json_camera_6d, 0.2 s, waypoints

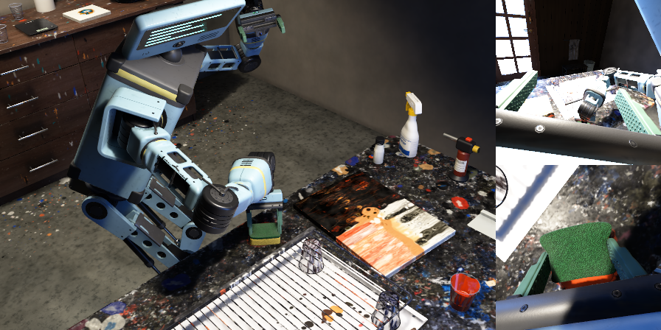R 52 199 1581, 6 98 17, -100 6 -1, 76. L 48 -406 1604, 17 61 -77, -97 23 -3, 110. Camera 1830, -5 -82 -57
{"right": {"position": [0.052, 0.199, 1.581], "rotation": [0.024, 0.173, -0.985, -0.998, 0.060, -0.013], "gripper": 0.076}, "left": {"position": [0.048, -0.406, 1.604], "rotation": [-0.166, -0.757, -0.632, -0.972, 0.235, -0.025], "gripper": 0.110}}

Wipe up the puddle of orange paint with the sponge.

{"right": {"position": [0.066, 0.183, 1.603], "rotation": [0.024, 0.176, -0.984, -0.998, 0.066, -0.012], "gripper": 0.075}, "left": {"position": [0.048, -0.406, 1.604], "rotation": [-0.166, -0.757, -0.631, -0.972, 0.234, -0.025], "gripper": 0.110}}
